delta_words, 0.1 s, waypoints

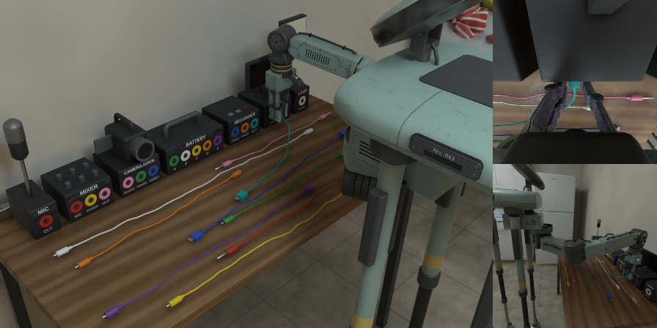R 107 848 1571, 0 100 0, 73 0 68, 28. Base. Camera 905, 0 55 83, 100 0 0

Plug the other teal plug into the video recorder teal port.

R right 3 up 22 near 5 tipaway 0 B500501500
